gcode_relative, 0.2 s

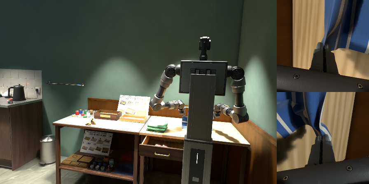R 545 -157 933, 68 20 -70, 64 30 71, 2. L 527 143 933, 69 -20 -70, -69 9 -71, 3. Base. Camera -1644 58 1423, 95 28 -12, 28 -96 3

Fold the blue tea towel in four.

T1 G91 G1 X-2.6 Y-0.3 Z21.9 A0.8 B-6.8 C1.1 S3.2
T2 G91 G1 X-0.5 Y0.1 Z21.4 A-0.8 B-6.8 C-1.2 S3.3
